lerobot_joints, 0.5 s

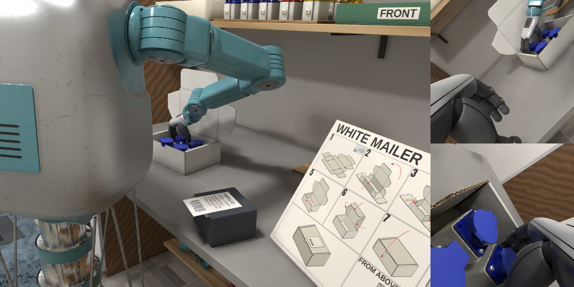R joints 76 45 -105 100 29 -25 32, 518 -141 848, 29 -3 -96, 56 82 14, 57, tips 15 10 125, 22 82 125, 4 83 125. L joints 130 79 -148 129 72 -21 9, 405 253 973, 12 -12 -99, -70 70 -17, 35, tips 15 -22 124, 21 -72 125, 4 -72 125. Torso joints 338. Base. Camera -638 -470 1269, 93 17 -33, 18 -98 2
{"right_j1.pos": 76.2, "right_j2.pos": 44.9, "right_j3.pos": -105.0, "right_j4.pos": 100.0, "right_j5.pos": 29.3, "right_j6.pos": -25.5, "right_j7.pos": 32.4, "right_grip.pos": 60, "right_thumb_x.pos": 15.5, "right_thumb_y.pos": 10.2, "right_thumb_z.pos": 124.6, "right_index_x.pos": 21.5, "right_index_y.pos": 82.4, "right_index_z.pos": 125.4, "right_middle_x.pos": 4.0, "right_middle_y.pos": 82.8, "right_middle_z.pos": 125.4, "left_j1.pos": 130.4, "left_j2.pos": 79.3, "left_j3.pos": -147.8, "left_j4.pos": 129.0, "left_j5.pos": 72.0, "left_j6.pos": -21.1, "left_j7.pos": 9.5, "left_grip.pos": 37, "left_thumb_x.pos": 15.5, "left_thumb_y.pos": -21.6, "left_thumb_z.pos": 124.0, "left_index_x.pos": 21.3, "left_index_y.pos": -72.0, "left_index_z.pos": 124.8, "left_middle_x.pos": 3.7, "left_middle_y.pos": -71.6, "left_middle_z.pos": 125.1, "t1.pos": 337.5, "forward.pos": 0.0, "left.pos": 0.0, "turn_left.pos": 0.0}

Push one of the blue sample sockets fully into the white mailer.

{"right_j1.pos": 85.5, "right_j2.pos": 47.9, "right_j3.pos": -108.2, "right_j4.pos": 107.4, "right_j5.pos": 36.0, "right_j6.pos": -28.9, "right_j7.pos": 31.6, "right_grip.pos": 59, "right_thumb_x.pos": 14.7, "right_thumb_y.pos": 10.4, "right_thumb_z.pos": 124.5, "right_index_x.pos": 21.4, "right_index_y.pos": 82.2, "right_index_z.pos": 125.4, "right_middle_x.pos": 4.0, "right_middle_y.pos": 82.8, "right_middle_z.pos": 125.4, "left_j1.pos": 130.8, "left_j2.pos": 79.5, "left_j3.pos": -147.8, "left_j4.pos": 129.2, "left_j5.pos": 72.4, "left_j6.pos": -21.5, "left_j7.pos": 9.2, "left_grip.pos": 37, "left_thumb_x.pos": 15.8, "left_thumb_y.pos": -21.7, "left_thumb_z.pos": 123.9, "left_index_x.pos": 21.4, "left_index_y.pos": -72.1, "left_index_z.pos": 124.8, "left_middle_x.pos": 3.7, "left_middle_y.pos": -71.7, "left_middle_z.pos": 125.1, "t1.pos": 335.9, "forward.pos": 0.2, "left.pos": 0.1, "turn_left.pos": 0.0}
